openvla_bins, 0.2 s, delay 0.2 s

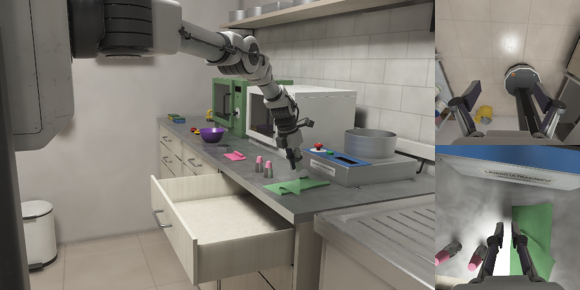R 270 70 1260, 29 88 38, 52 19 -83, 15. L -800 -1 948, -1 98 22, 94 -7 35, 96. Camera 1276, 1 -98 -22

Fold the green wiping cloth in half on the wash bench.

126 131 114 116 122 136 41 128 128 128 128 128 128 255
